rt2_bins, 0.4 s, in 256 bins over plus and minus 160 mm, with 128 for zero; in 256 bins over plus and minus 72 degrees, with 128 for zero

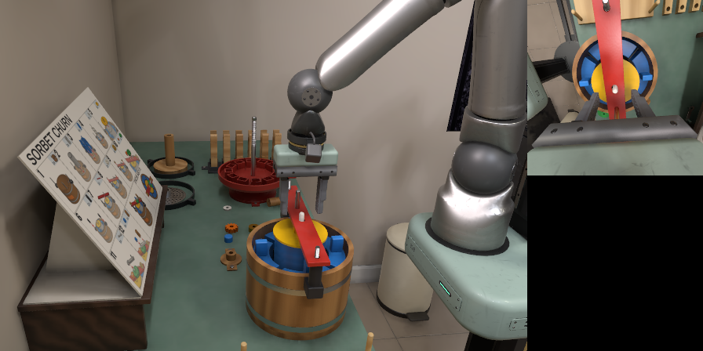R 403 3 227, 0 1 -100, 100 -2 0, 58. Base. Camera 596 734 632, -14 -90 -41, -99 14 3

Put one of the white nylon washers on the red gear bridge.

0 117 94 162 127 128 119 158 128 128 128
